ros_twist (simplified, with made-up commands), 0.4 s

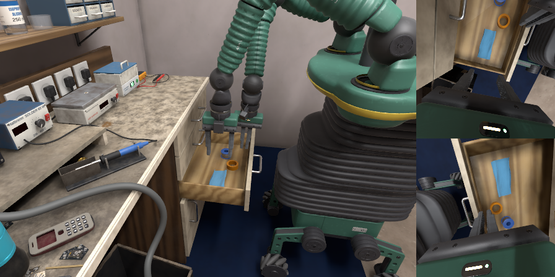R 403 13 143, 6 0 -100, 100 2 6, 9. L 480 183 213, 2 0 -100, -100 -2 -2, 63. Base. Camera 361 909 713, 18 -84 -52, -98 -20 -2

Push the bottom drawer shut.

right_twist: {linear: {x: -0.160, y: -0.044, z: -0.025}, angular: {x: -0.01, y: -0.11, z: 0.00}}
right_gripper: {position: 0.000}
left_twist: {linear: {x: -0.045, y: 0.017, z: 0.146}, angular: {x: -0.01, y: 0.03, z: 0.00}}
left_gripper: {position: 0.086}
cmd_vel: {linear: {x: 0.000, y: 0.000}, angular: {z: 0.000}}
